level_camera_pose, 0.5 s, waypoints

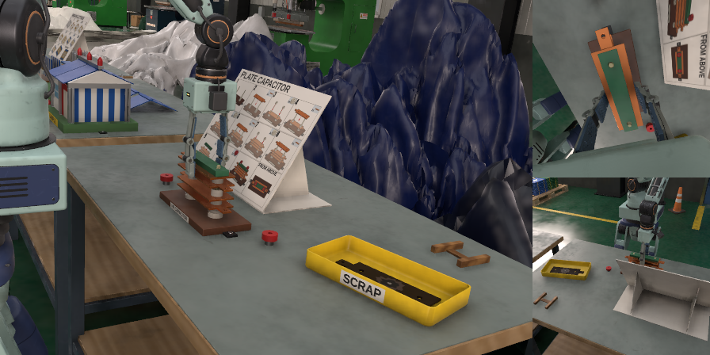R -97 349 1209, 0 100 0, 87 0 50, 55. Base. Camera 457, 3 29 96, 100 -9 0
R476587552500600500587500550055 B500500500

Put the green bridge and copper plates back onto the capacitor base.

R476590552500600500587500550046
